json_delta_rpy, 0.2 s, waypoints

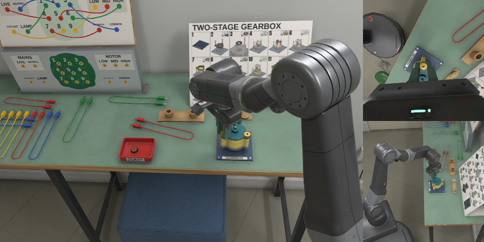R 555 81 89, 0 0 -100, 96 27 0, 18. Base. Camera -88 352 861, 68 -15 -71, -29 -95 -8

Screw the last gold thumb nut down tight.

{"arm": {"position": {"x": -0.1, "y": 0.4, "z": -0.7}, "rotation": {"roll": 0.0, "pitch": 0.0, "yaw": -29.5}, "grip": 0.00}, "base": {"forward": -0.1, "left": -0.1, "turn_left": 0.0}}
